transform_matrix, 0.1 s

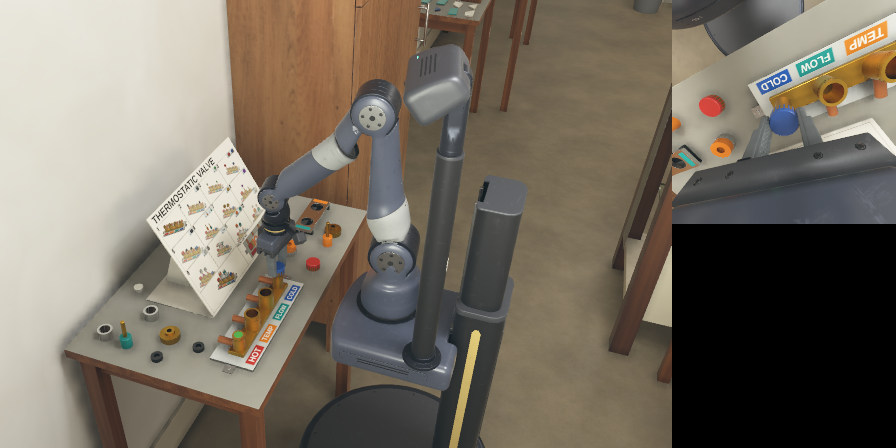R 349 36 85, 0 0 -100, 14 99 0, 37. Base. Camera -205 1280 1218, 25 -77 -59, -95 -32 3
matrix: -0.990 0.139 0.001 0.349 0.139 0.990 0.000 0.036 -0.001 0.000 -1.000 0.085; gripper: 0.037
base: 0.000 0.000 0.000

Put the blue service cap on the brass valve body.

matrix: -0.990 0.140 0.001 0.349 0.140 0.990 0.000 0.034 -0.001 0.000 -1.000 0.084; gripper: 0.027
